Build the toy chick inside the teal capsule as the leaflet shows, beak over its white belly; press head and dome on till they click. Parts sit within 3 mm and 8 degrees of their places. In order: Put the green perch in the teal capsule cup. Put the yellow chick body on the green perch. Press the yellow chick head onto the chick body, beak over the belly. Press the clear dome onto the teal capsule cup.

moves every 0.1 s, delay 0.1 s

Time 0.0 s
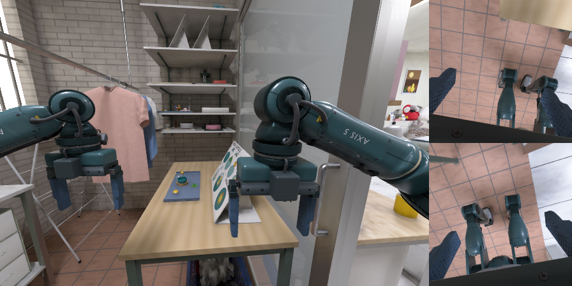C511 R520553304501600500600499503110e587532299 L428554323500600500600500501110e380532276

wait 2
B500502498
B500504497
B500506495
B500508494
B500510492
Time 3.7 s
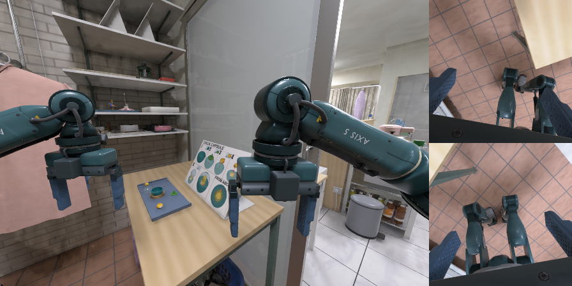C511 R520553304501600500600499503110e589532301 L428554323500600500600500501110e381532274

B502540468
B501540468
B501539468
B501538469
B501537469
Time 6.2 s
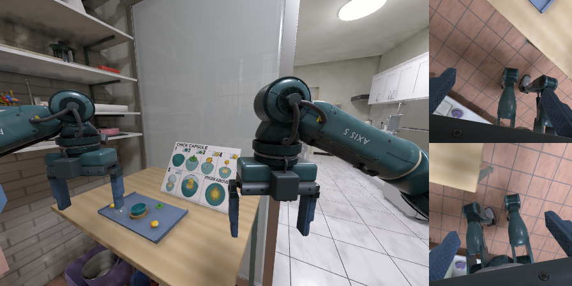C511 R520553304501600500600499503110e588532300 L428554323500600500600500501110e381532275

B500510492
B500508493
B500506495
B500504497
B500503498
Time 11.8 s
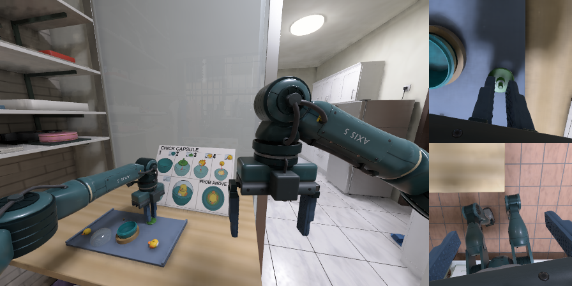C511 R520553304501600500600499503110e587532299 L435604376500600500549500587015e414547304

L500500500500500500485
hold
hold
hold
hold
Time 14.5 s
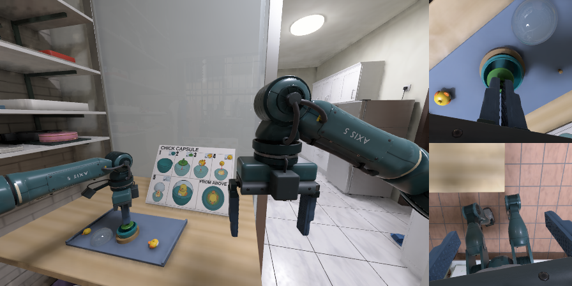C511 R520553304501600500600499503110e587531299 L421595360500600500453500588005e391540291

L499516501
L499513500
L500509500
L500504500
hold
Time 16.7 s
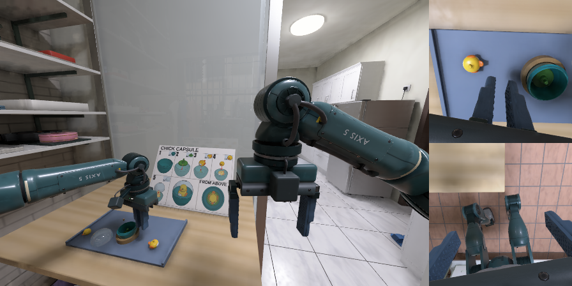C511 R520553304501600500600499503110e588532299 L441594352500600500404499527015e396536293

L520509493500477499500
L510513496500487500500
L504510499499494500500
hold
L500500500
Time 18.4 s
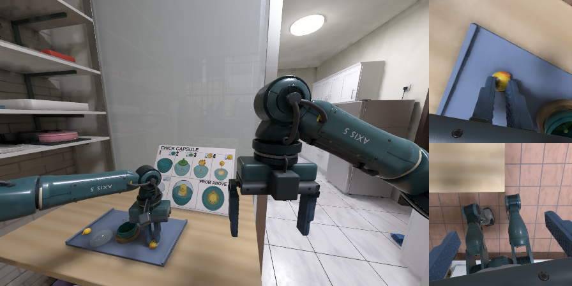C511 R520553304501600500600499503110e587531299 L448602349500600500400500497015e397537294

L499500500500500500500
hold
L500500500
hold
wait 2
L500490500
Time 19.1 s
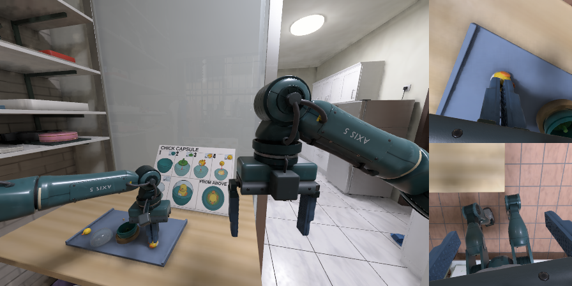C511 R520553304501600500600499503110e587531299 L448602349500600500400500497004e397537294

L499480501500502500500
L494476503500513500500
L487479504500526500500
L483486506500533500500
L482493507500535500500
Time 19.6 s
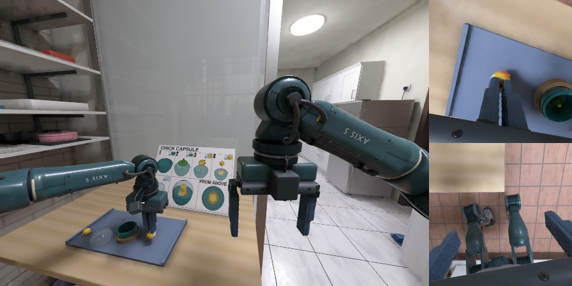C511 R520553304501600500600499503110e587531299 L445593350500600500402500517006e396534292

L482498507500535500500
L481500507500535501500
L482500507500535501500
L483500507500535500500e496501497
L482500507500535500500
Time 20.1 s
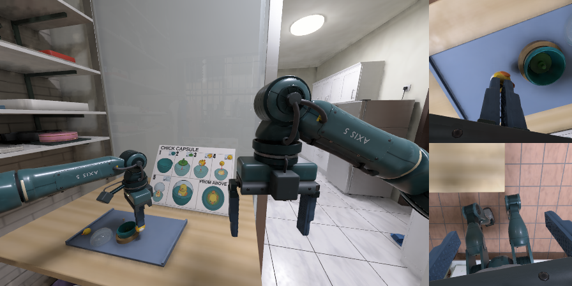C511 R520553304501600500600499503110e587531299 L435591354500600500439500579004e393537291

L481500507501535500500
L480501508501535500500
L479501508500534501500
L481503507500526501500
L486505506500517500500
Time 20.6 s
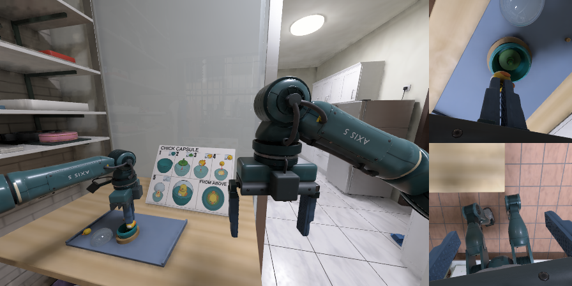C511 R520553304501600500600499503110e587532299 L424592358500600500499500600004e391540290

L492503504500509500500
hold
L500500500
hold
hold
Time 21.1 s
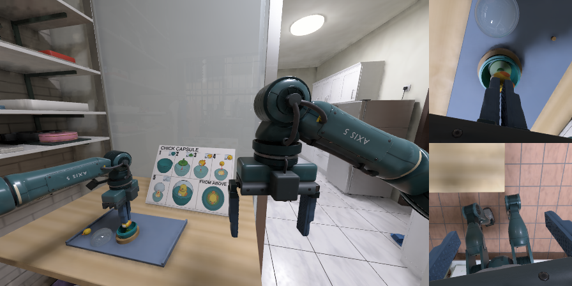C511 R520553304501600500600499503110e587532299 L421593360500600500511500599004e391540290

L501502500
L501504500
L500505500
L500504500
L500504500
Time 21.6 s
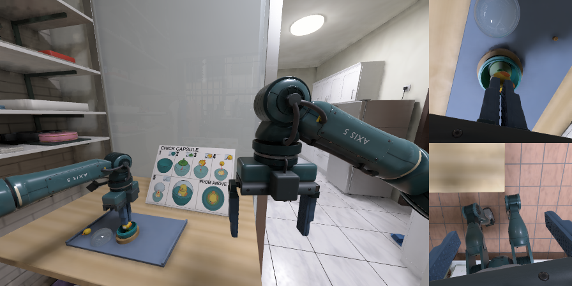C511 R520553304501600500600499503110e587532299 L421595360500600500510500599005e391541290

L500505500
L500505500
L500505500
L500504500
L500504500
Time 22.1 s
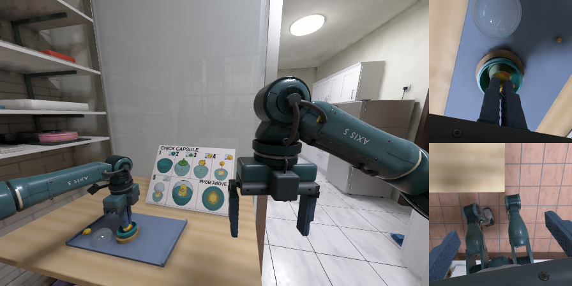C511 R520553304501600500600499503110e587532299 L421597360500600500510500599005e391542290

hold
hold
hold
L500500500500500500515
L500500500500500500510
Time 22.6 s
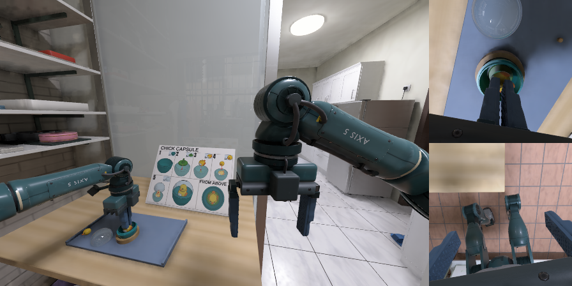C511 R520553304501600500600499503110e587532299 L421598360500600500510500599009e391542290

hold
hold
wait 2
L499492500500500500513
L495484500500499500500
L481485501500494500500
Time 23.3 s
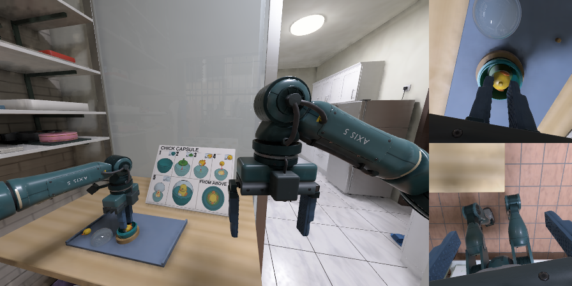C511 R520553304501600500600499503110e587532299 L421596360500600500510500599023e391542290

L465491502500488500500
L456496502500482500500
L453499502500477500500
L453501502500475500500e495498496
L455502502500476500500
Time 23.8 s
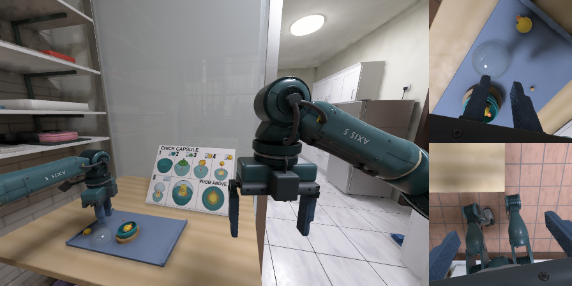C511 R520553304501600500600499503110e587532299 L397592361500600500474500597028e387541286

L463506502500480500500
L472514501500485500500
L485516501500490500500
L495515500500495500500
L500509500
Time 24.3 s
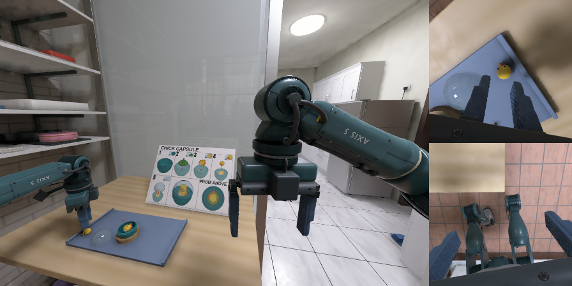C511 R520553304501600500600499503110e587532299 L384599362501600500450500587028e386544286

hold
hold
L500505502500502501500
L500510503500504501500
L500513503500505500500
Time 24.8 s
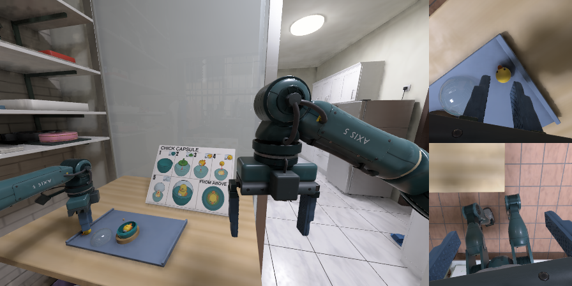C511 R520553304501600500600499503110e587532299 L384601362500600500452500588028e386545287

L500512501500505500500
L500510500
L500507500
hold
L500501500
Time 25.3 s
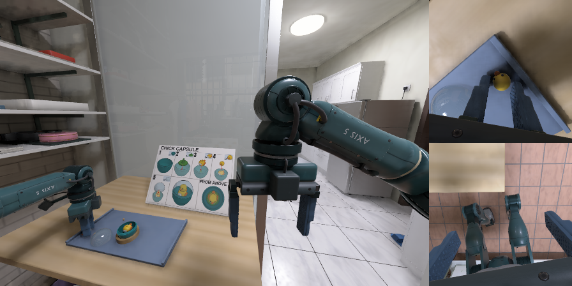C511 R520553304501600500600499503110e587532299 L384606363500600500457500590028e386547287

hold
hold
L500500500500500500472
hold
hold
hold
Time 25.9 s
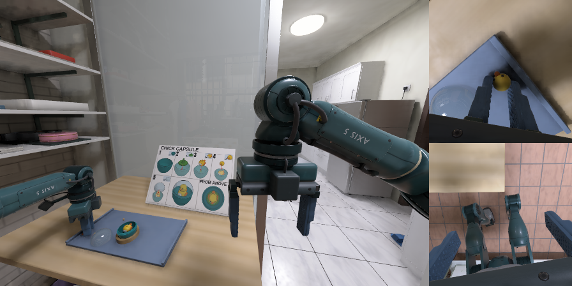C511 R520553304501600500600499503110e587532299 L384606363500600500457500590021e386547287

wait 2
L500490500
L502480500
L509470500500498500500
L518467499500495500500
L532477499500492500500
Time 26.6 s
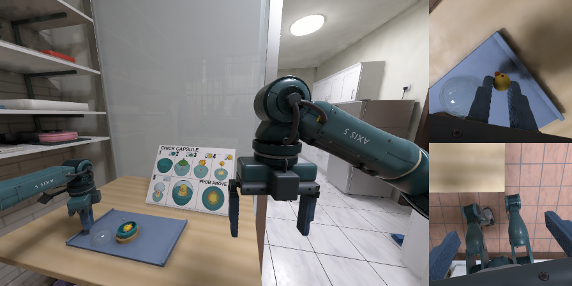C511 R520553304501600500600499503110e587532299 L386598363500600500455500590021e387544287

L544490498499490500500
L549497498499490500500
L549499498500490499500
L545501498500491499500
L538502498500493500500e509495506
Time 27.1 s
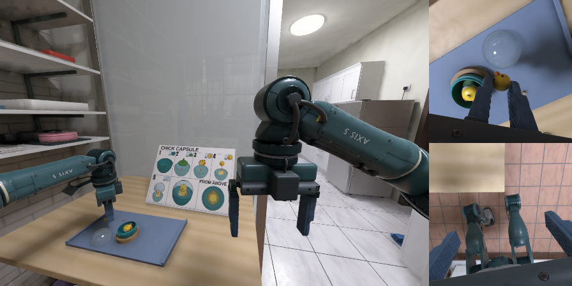C511 R520553304501600500600499503110e587532299 L409592362500600500440500580021e389540289

L527503498500496500500
L516504499
L508504500
hold
hold
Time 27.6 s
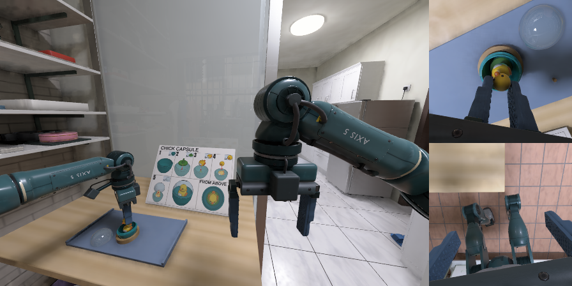C511 R520553304501600500600499503110e587532299 L422594361500600500435500576021e393539291

hold
L499501500
L499504500500499500500
L499505500
L500505500
L500505500
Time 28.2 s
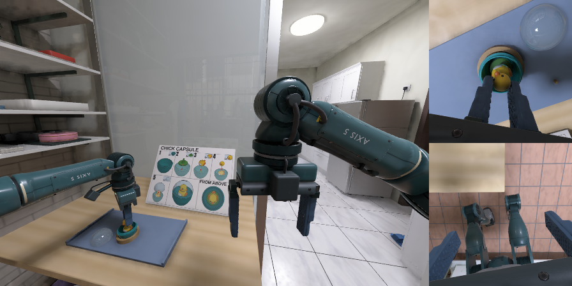C511 R520553304501600500600499503110e587532299 L422595361500600500434500575021e393540291

L500506500
L500505500
L500505500
hold
L500501500
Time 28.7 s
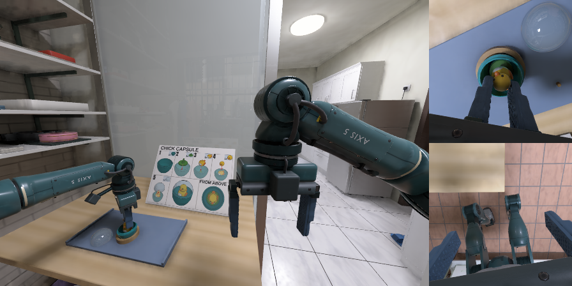C511 R520553304501600500600499503110e587532299 L422598361500600500434500575021e392541291

L500499500
hold
hold
L500500500500500500514
L500500500500500500508
hold
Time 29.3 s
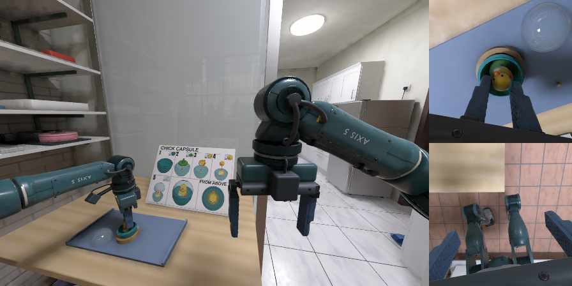C511 R520553304501600500600499503110e587532299 L422597361500600500434500575030e392541291

hold
hold
hold
L500492500500500500540
L498483499500500500540
L487479497500500499540
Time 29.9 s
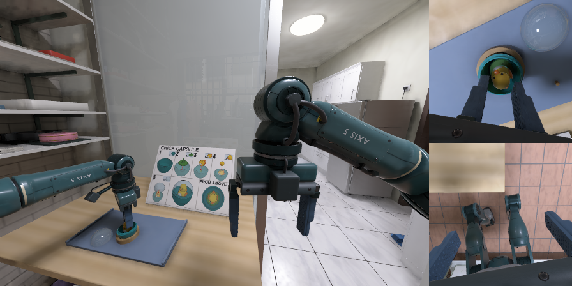C511 R520553304501600500600499503110e587532299 L422594361500600500434500575039e392539291

L474481494500500499536
L463489491
L460499489
L466510491
L476517494
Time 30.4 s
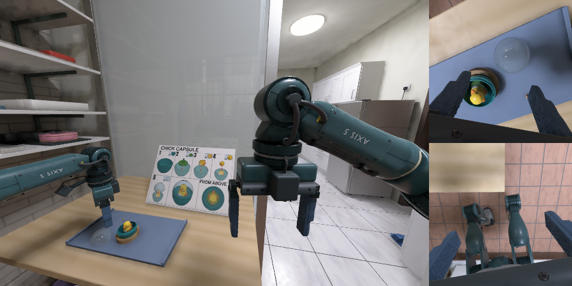C511 R520553304501600500600499503110e587532299 L405589357501600500434500575075e385539285

L488519497
L497516499500500501500
L500509500
hold
hold
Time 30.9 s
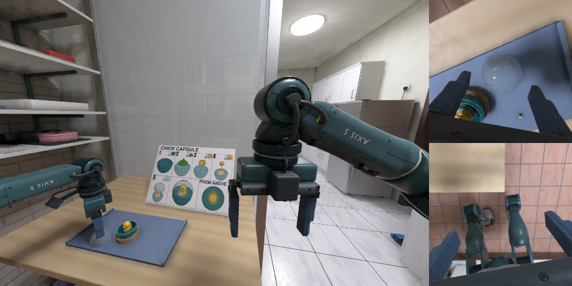C511 R520553304501600500600499503110e587532299 L401597355500600500435500576075e382542282

L500507501
L500514502
L500518502
L500518501e501503502
L500514500
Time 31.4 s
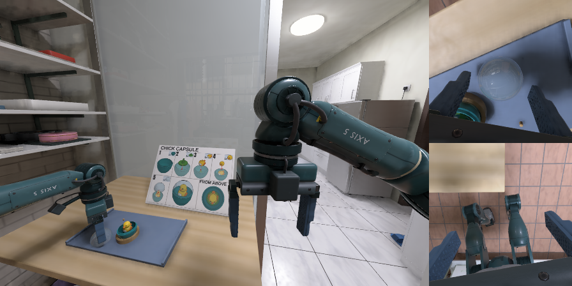C511 R520553304501600500600499503110e587532299 L401603356500600500434500575075e382544283

L500509500
hold
L500501500
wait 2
L500500500500500500497
L500500500500500500496
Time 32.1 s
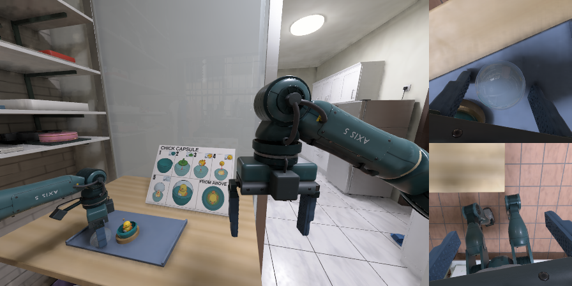C511 R520553304501600500600499503110e587531299 L401606356500600500434500576075e382545283

L500500500500500500497
hold
L500500500500500500497
hold
L500500500500500500497
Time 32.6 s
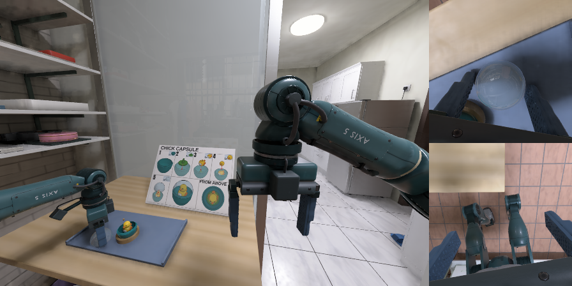C511 R520553304501600500600499503110e587531299 L401606356500600500434500576066e382545283

hold
L500500500500500500497
hold
L500500500500500500497
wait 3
L500490500
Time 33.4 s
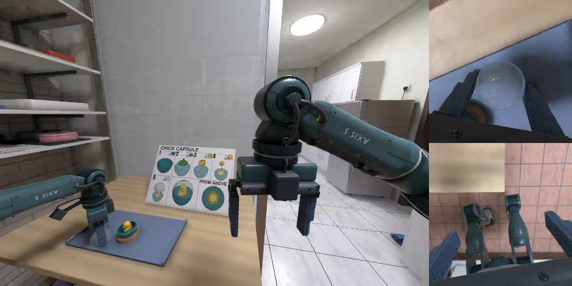C511 R520553304501600500600499503110e587531299 L401606356500600500434500576060e382545283

L501478500
L504466501
L510460502
L526468505
L541483507
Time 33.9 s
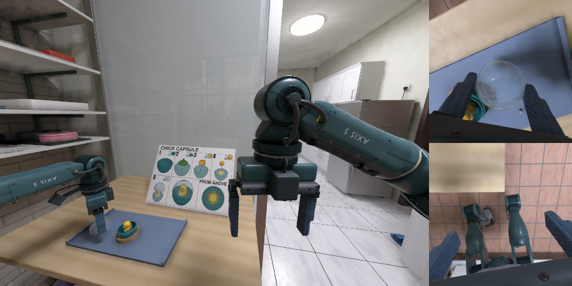C511 R520553304501600500600499503110e587531299 L403593357500600500434500576060e384540283

L542499507
L534510507
L519516504
L507517501
L501511500
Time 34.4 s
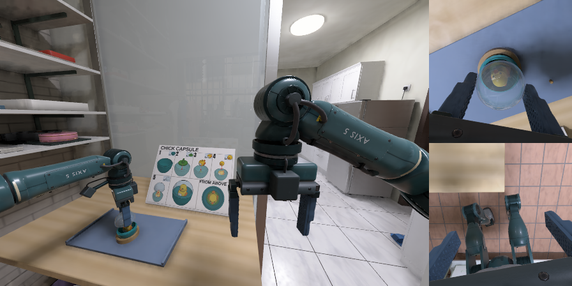C511 R520553304501600500600499503110e587531299 L421592360500600500434500576060e391539290

L499504500
hold
hold
L500500500
L500502500
L500504500
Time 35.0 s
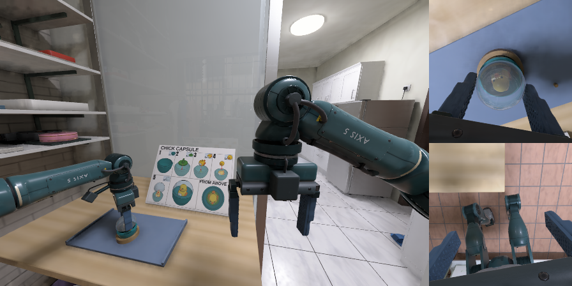C511 R520553304501600500600499503110e587531299 L421595360500600500434500576060e391540290

L500505500
L500505500
L500505500
L500505500
L500504500
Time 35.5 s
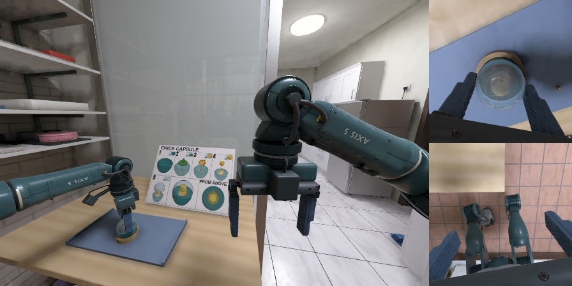C511 R520553304501600500600499503110e587531299 L421598360500600500434500576060e391542290

L500504500
L500502500
hold
hold
L500501500500500500511
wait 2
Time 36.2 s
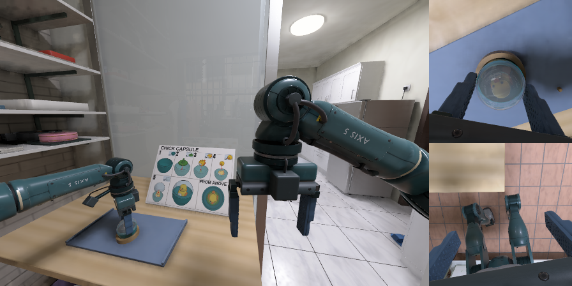C511 R520553304501600500600499503110e587531299 L421599360500600500434500575061e391542291

hold
L500499500
hold
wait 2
L500493500e501492499
L500485500e502490500
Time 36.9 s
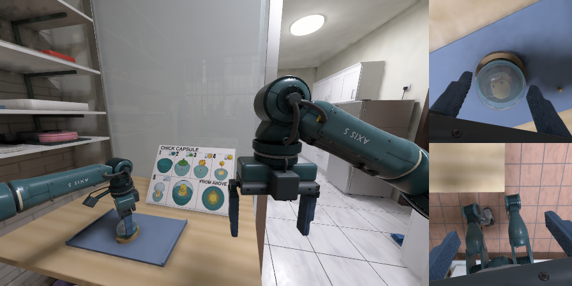C511 R520553304501600500600499503110e587531299 L421598360500600500434500575071e391541290

L500476500
L500470500
L500470500
L501473500
L500479500
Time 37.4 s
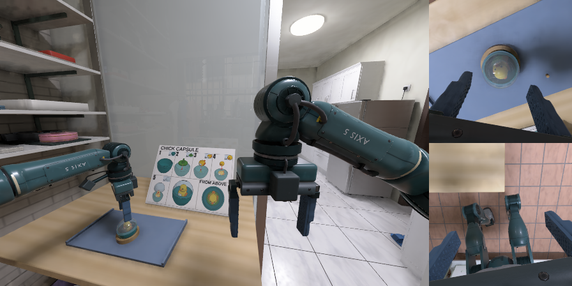C511 R520553304501600500600499503110e587532299 L421585360500600500434500575071e392536290

L500485500
L500493500
L500498500
hold
hold
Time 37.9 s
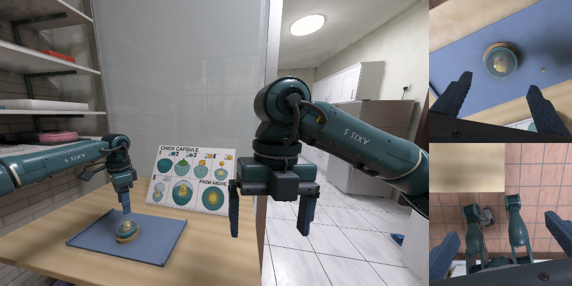C511 R520553304501600500600499503110e587532299 L421579360500600500434500575071e393534290

hold
hold
hold
hold
hold
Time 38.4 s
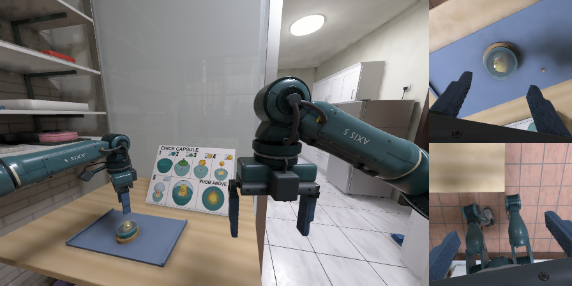C511 R520553304501600500600499503110e587532299 L421579360500600500434500575071e393533290

done
